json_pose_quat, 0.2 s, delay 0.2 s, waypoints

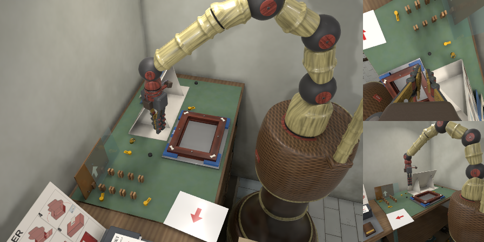R 633 -23 181, -1 -1 -100, 75 -66 0, 12. Base. Camera 576 845 1035, -3 -72 -69, -100 7 -3
{"arm": {"position": [0.633, -0.023, 0.181], "rotation": [0.000, 0.912, 0.410, -0.006], "gripper": 0.012}, "base": [0.000, 0.000, 0.000]}

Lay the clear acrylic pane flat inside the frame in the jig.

{"arm": {"position": [0.734, -0.011, 0.221], "rotation": [-0.003, 0.863, 0.505, -0.004]}}
